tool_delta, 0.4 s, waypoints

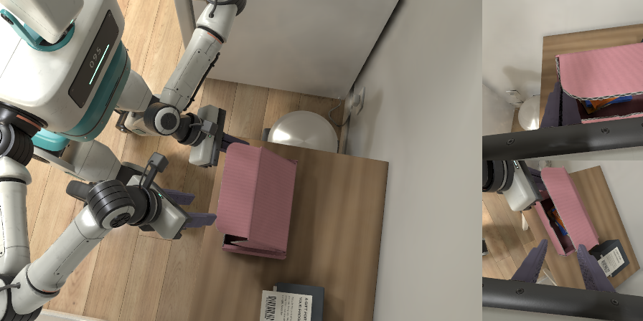R -81 1011 168, 47 88 11, 69 -28 -67, 56. L 41 1137 318, 77 63 -12, -14 -1 -99, 2. Base. Camera 1262, 1 97 26, 100 -1 0

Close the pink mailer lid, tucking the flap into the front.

R562513509504500444500 L500500500500500499498
